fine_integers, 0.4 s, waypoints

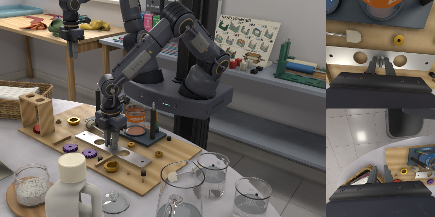R 326 -352 971, 0 0 -100, 0 100 0, 19. L 525 68 763, 0 0 -100, 0 100 0, 24. Base. Camera 1292 822 1385, -75 -52 -41, -59 81 5
32610,-35226,97150,-40,-31377,12,1869,52503,6801,76279,61,31397,74,2359,0,0,0

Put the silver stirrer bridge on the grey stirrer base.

32613,-35199,97156,-39,-31372,15,1869,51627,6267,81480,63,31400,76,27,-24,-10,4
